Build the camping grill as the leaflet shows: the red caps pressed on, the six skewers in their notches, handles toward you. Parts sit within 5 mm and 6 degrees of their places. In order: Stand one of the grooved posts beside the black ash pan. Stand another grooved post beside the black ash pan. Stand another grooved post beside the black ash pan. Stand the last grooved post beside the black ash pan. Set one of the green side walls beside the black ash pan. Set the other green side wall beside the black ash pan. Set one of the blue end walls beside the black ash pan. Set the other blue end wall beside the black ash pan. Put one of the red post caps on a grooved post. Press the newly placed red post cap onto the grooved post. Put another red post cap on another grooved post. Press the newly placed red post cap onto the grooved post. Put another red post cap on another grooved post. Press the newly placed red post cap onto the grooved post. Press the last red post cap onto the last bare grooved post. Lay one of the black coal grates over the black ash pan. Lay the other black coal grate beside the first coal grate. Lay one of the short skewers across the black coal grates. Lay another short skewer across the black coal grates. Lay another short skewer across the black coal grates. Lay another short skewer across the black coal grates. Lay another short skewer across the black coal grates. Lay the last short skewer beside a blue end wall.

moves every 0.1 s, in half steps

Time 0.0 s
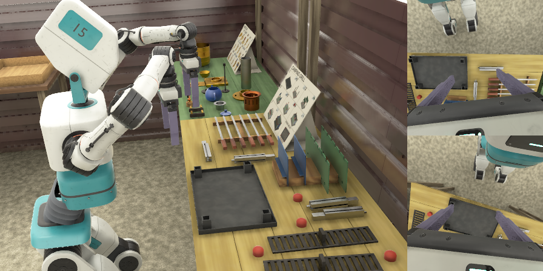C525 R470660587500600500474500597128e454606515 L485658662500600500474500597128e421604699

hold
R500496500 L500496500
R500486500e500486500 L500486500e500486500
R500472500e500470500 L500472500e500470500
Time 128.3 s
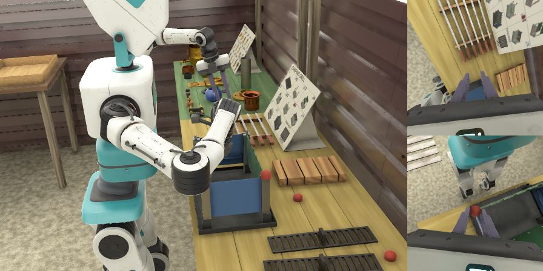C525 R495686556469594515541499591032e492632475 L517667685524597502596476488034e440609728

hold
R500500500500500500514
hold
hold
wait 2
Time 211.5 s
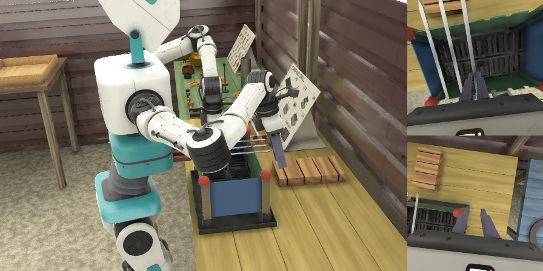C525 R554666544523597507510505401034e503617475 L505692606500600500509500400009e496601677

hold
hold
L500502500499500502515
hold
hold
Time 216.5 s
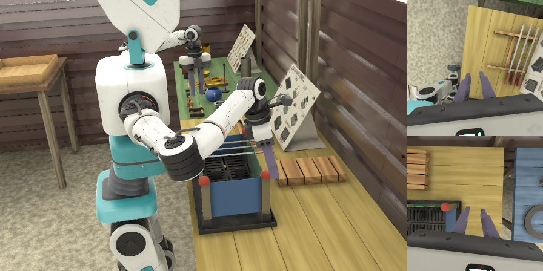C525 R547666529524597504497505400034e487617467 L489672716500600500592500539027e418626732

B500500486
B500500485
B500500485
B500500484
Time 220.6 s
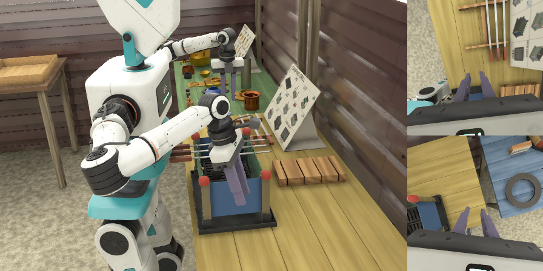C525 R523666498524597497468505405034e448617456 L522672694500600500599500511027e459626730

L508496508
L520498520
L535518535
L548544550
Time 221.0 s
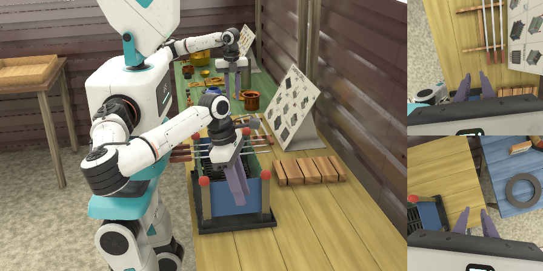C525 R523666498524597497468505405034e448617456 L527675700500600500599500511027e460625730

L558556561
L563562565
L565564566
L567564567
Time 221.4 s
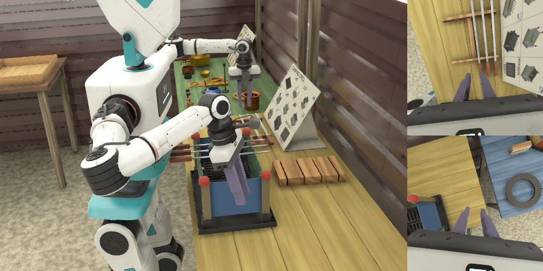C525 R523666498524597497468505405034e448617456 L541689715499600499599501511027e467622729

L567562567
L565562566
L565564566e569488474
L566564564
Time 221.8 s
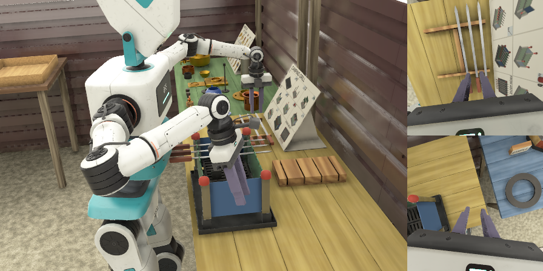C525 R523666498524597497468505405034e448617456 L556703729499600499599501511027e481618724

L558564556
L544564544
L526556525
L511546509
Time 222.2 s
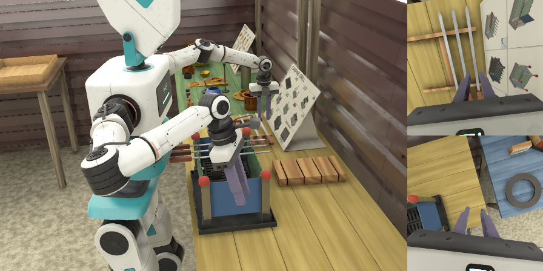C525 R523666498524597497468505405034e448617456 L563716737499600500599501511027e496623716

L505526502
hold
hold
hold
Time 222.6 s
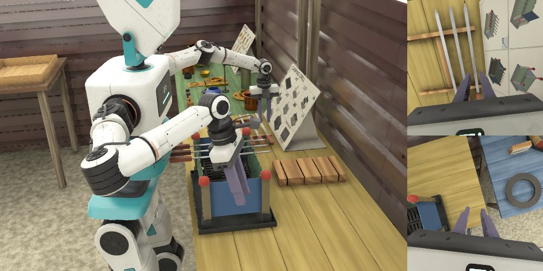C525 R523666498524597497468505405034e448617456 L564718737500600500599500511027e497625715

L499522502
L497544501500502500500
L498550499
L500540500
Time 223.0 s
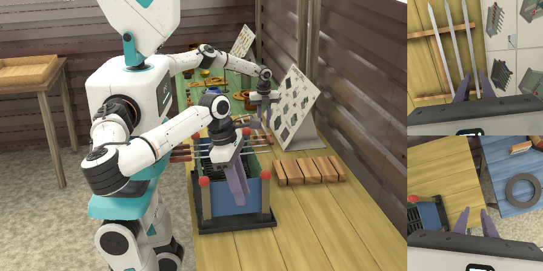C525 R523666498524597497468505405034e448617456 L563725738500600500599500510027e499629713

L501522498
hold
L500500500
L500500500500500500473
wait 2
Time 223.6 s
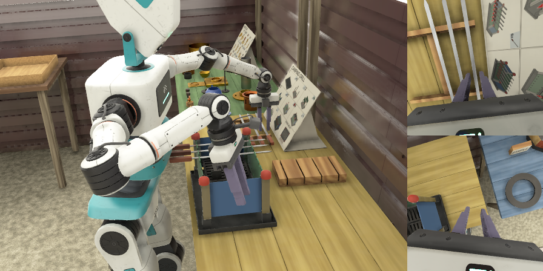C525 R523666498524597497468505405034e448617456 L564728737500600500599500510027e499631712

hold
hold
hold
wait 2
L499470502
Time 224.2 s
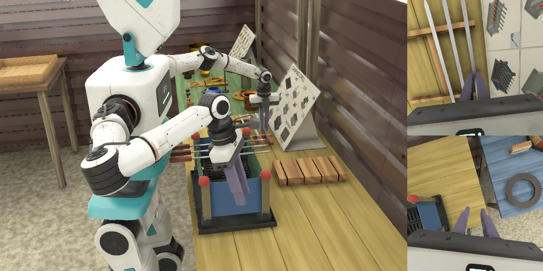C525 R523666498524597497468505405034e448617456 L563728737500600500599500510009e499631712

L502438501
L506416496500502500500
L513406490500506500500
L529400478500514500500
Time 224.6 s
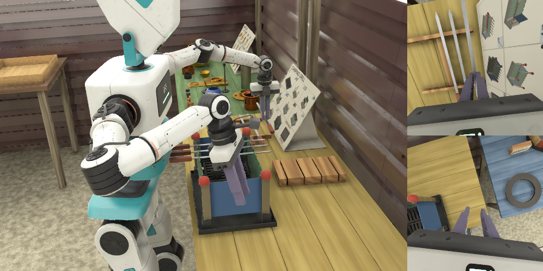C525 R523666498524597497468505405034e448617456 L565711736501600500600499508009e496622716

L545398467499524502500e529462474
L555398461499528502500e547460458
L555398454500528500500
L546404441500532500500
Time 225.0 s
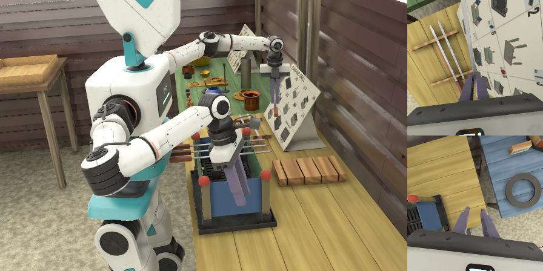C525 R523666498524597497468505405034e448618456 L576688728500600499599500488009e504614708

L531416426502534501500
L507438405502534501500
L485460391500534500500
L467480387498532499500
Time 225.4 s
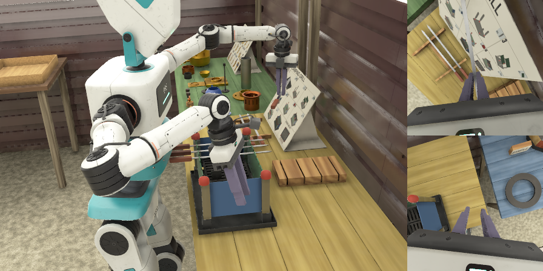C525 R523666498524597497468505405034e448618456 L578674708500600501592500462009e503606707

L457494385497530501500
L453500383497528501500
L453502383497528501500e492488503
L451502384497528501500
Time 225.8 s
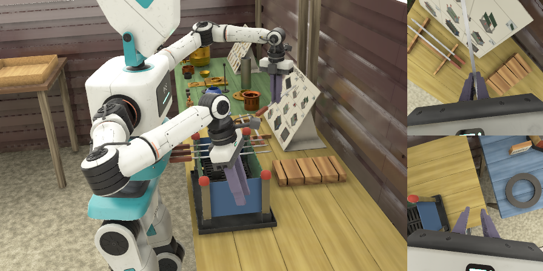C525 R523666498524597497468505405034e448618456 L569673682501600501581500442009e499603710

L448504385497528501500
L445504388497528501500
L439506390499528502500
L433508394499528502500e516482479
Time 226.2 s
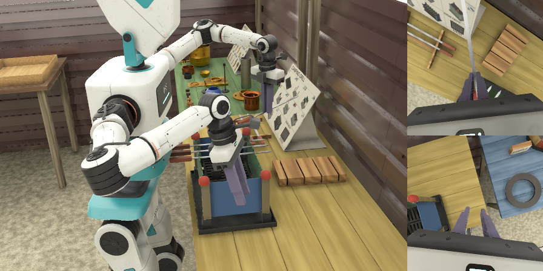C525 R523666498524597497468505405034e448618456 L556673657501600501567500425009e501601707

L427510398497528503500
L424510401497528503500
L424510401499528502500
L424510401499528502500
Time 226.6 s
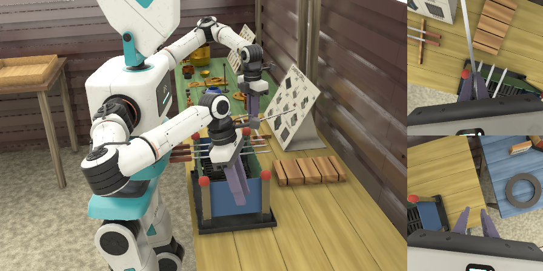C525 R523666498524597497468505405034e448617456 L540676635500600501549501413009e506597701

L421510402497526501500e533480445
L420510403497526501500e535478437
L422508404497528501500e536480424
L423510402499528502500
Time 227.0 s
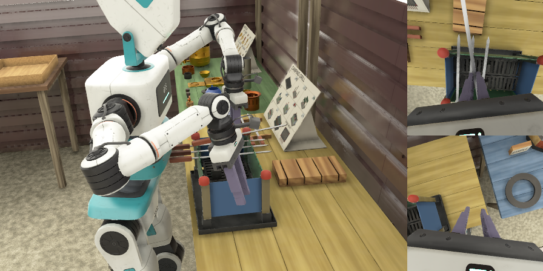C525 R523666498524597497468505405034e448617456 L522678614500600501529500404009e514593686

L425510403499528502500
L435516419497524501500
L449526438497518501500
L471536463497510501500
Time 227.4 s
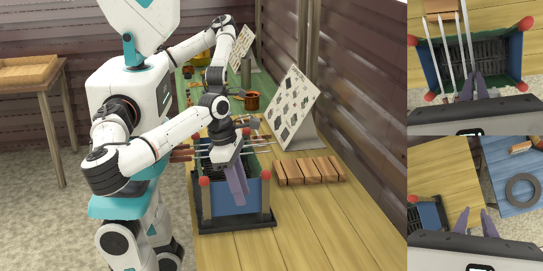C525 R523666498524597497468505405034e448617456 L508682596500600501511501401009e520592666

L489538484
L497524497499502502500
L500508500
hold
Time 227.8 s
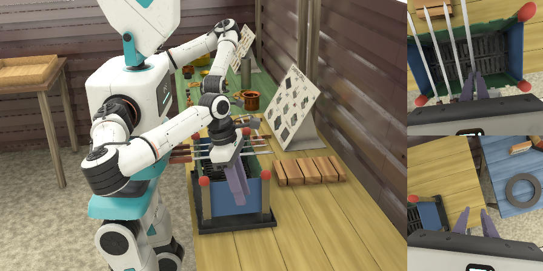C525 R523666498524597497468505405034e448617456 L506687594499600500509500400009e522594663

hold
hold
L501502498
L501508498499500497500
L501510498
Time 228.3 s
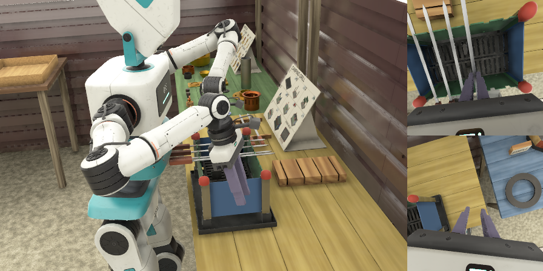C525 R523666498524597497468505405034e448617456 L506688594500600500509500400009e522595662

L501508498
L500508500
L500510500
L500510500
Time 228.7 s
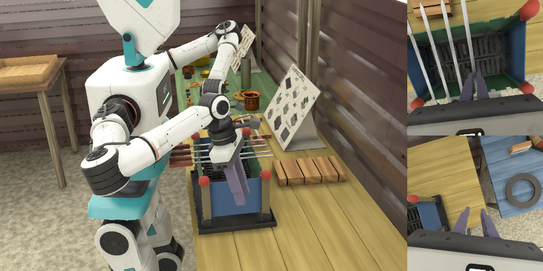C525 R523666498524597497468505405034e448617456 L506691593500600500509500400009e523596662

L502508501
L500508500
L500508500
L500506500
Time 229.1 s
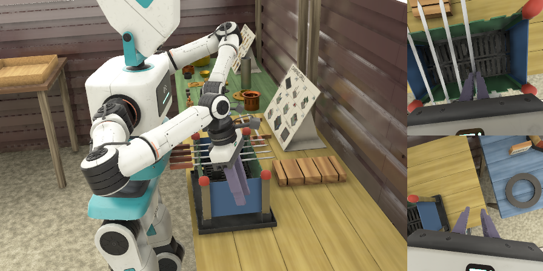C525 R523666498524597497468505405034e448617456 L507692594500600500509500400009e523597661

hold
hold
L500500500500498500515
hold
hold
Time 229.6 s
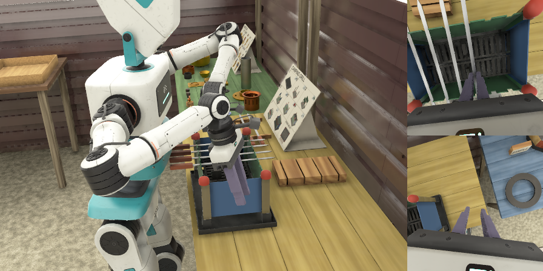C525 R523666498524597497468505405034e448617456 L507693594500600500509500400009e523597661

hold
hold
hold
L500494500
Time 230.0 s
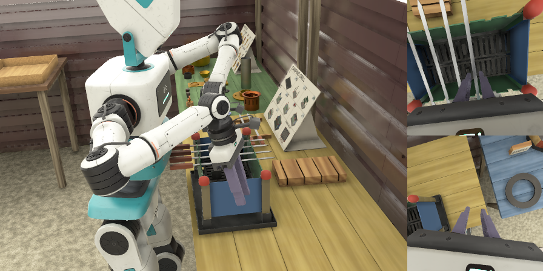C525 R523666498524597497468505405034e448617456 L507693594500600500510500400024e523597661

L500470500
L500446504500500500503
L507442525500494500500
L513450550500486500500e474472563
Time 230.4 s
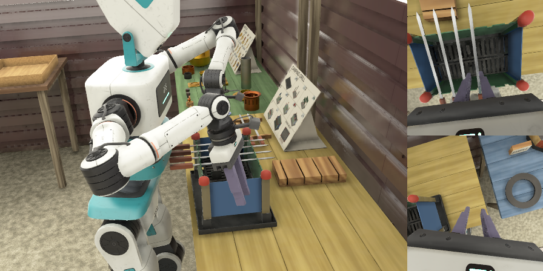C525 R523666498524597497468505405034e448617456 L508682597500600499513499401024e521592666

L521474581500476500500e467486590
L527496606502468501500e460506614
L529504618502464501500e449518620
L530506620502464501500e438528619
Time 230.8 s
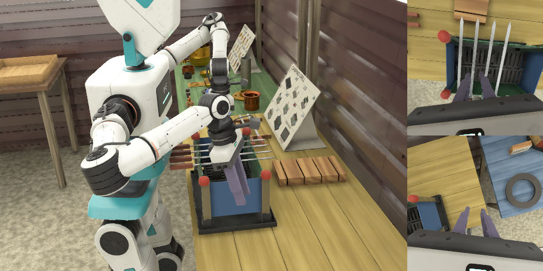C525 R523666498524597497468505405034e448617456 L514680621500600499537499407027e511593690

L531504619502464501500e428534613
L532504619502464501500e420538602
L532504621503464499500e414544591
L531502623503464499500e411550577
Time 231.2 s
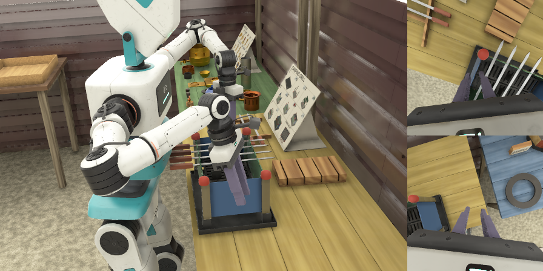C525 R523666498524597497468505405034e448617456 L520681647500600499561499421027e493602714

L532500621503464499500
L532500621503464499500
L532500621504464502500
L533502624504462502500
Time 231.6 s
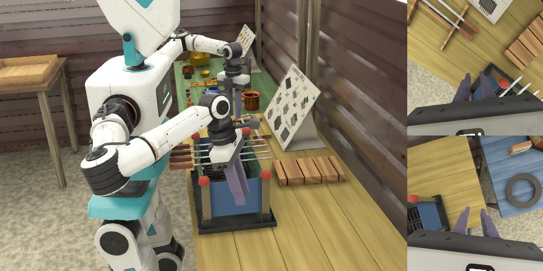C525 R523666498524597497468505405034e448617456 L527681674499600498580500441027e475614726

L533510622503462499500
L532520621503462499500
L531532619504462500500
L530544614504462500500
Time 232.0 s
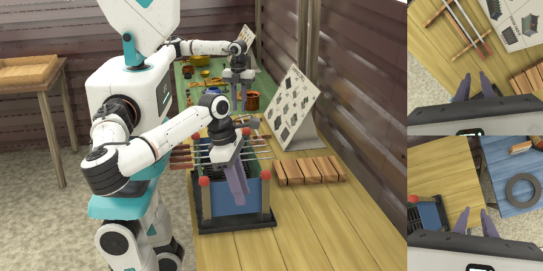C525 R523666498524597497468505405034e448617456 L533686699500600499594500466027e465622729

L530556610503462499500
L528566604503464499500
L527572602503464499500
L526572599503464499500
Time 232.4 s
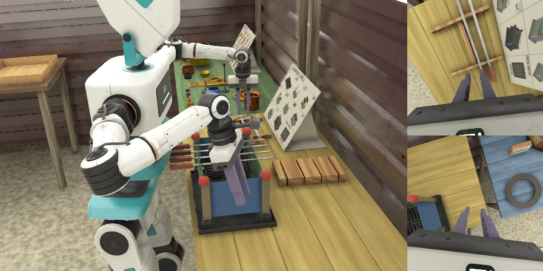C525 R523666498524597497468505405034e448617456 L539701722500600498600500494027e465623729

L525572588503468499500
L520570572503474499500
L513564545503486499500
L509552519503494499500
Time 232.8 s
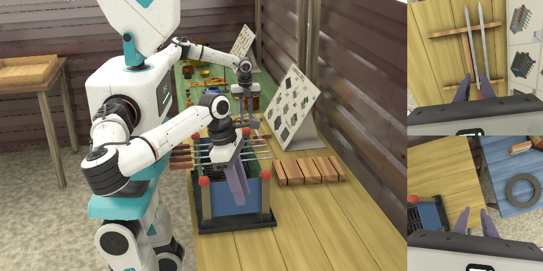C525 R523666498524597497468505405034e448617456 L542716735499600499599501510027e472622727

L504530506
hold
hold
hold
hold
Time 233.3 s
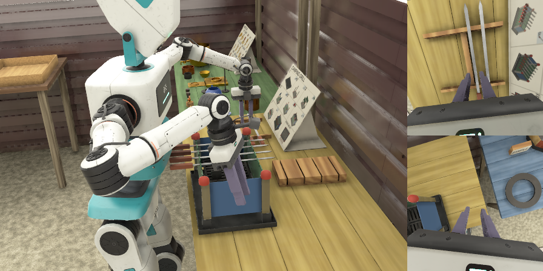C525 R523666498524597497468505405034e448617456 L542718735500600499599500511027e473623727

L502500501
L502512501
L502532501
L500546500503500499500e513512495
